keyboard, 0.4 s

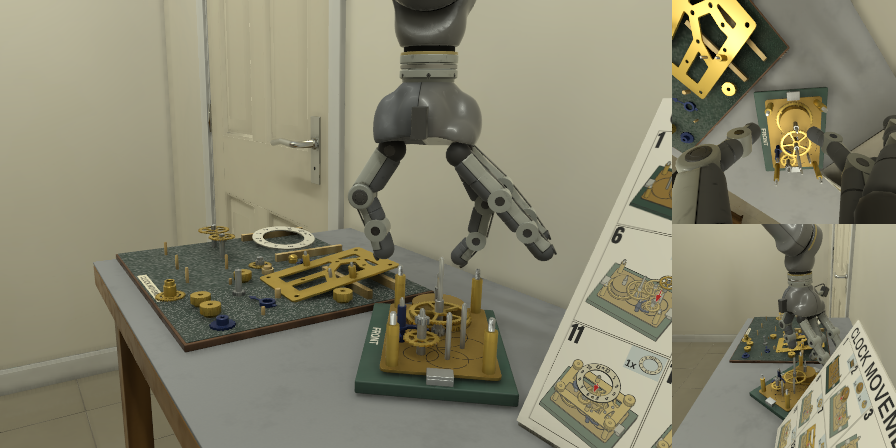R 97 161 608, 1 100 1, 96 0 -27, 63, tips 0 -44 176, 30 124 157, 0 42 178, -30 124 157. Base. Camera 267, 0 22 97, 100 -1 0

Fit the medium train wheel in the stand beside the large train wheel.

> a18 w64 e1 ring 0 -1 0
